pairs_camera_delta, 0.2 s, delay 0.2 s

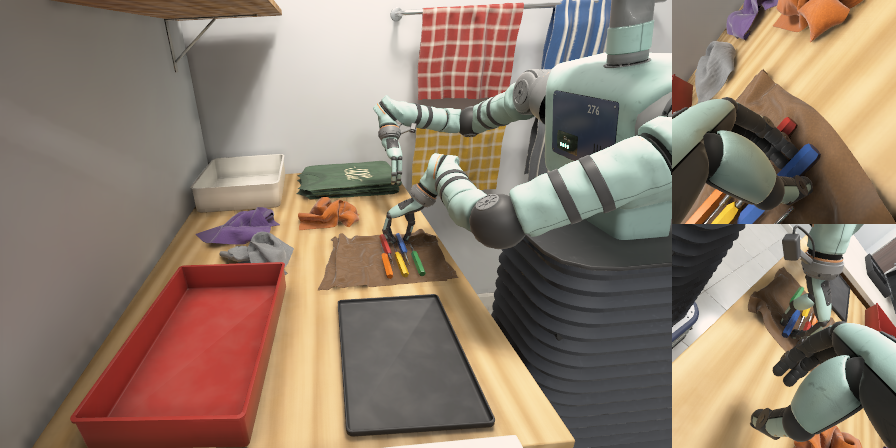R 174 -135 1140, 5 90 43, -2 43 -90, 34, tips 13 16 104, 18 62 105, 3 62 105. L 162 34 996, 5 90 43, 100 -4 -4, 19, tips 13 -24 105, 17 -55 105, 3 -55 106. Base. Camera 1258, -5 -90 -43

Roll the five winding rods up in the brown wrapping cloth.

R: position x=+0 y=+0 z=+0 grip=+1 thumb thumb_x=+0 thumb_y=+0 thumb_z=+0 index index_x=+0 index_y=-1 index_z=+0 middle middle_x=+0 middle_y=+0 middle_z=+0 | L: position x=-1 y=-15 z=-8 grip=+1 thumb thumb_x=+0 thumb_y=+0 thumb_z=+0 index index_x=+0 index_y=+0 index_z=+0 middle middle_x=+0 middle_y=+0 middle_z=-1 | base forward=+0 left=+0 turn_left=+0.0
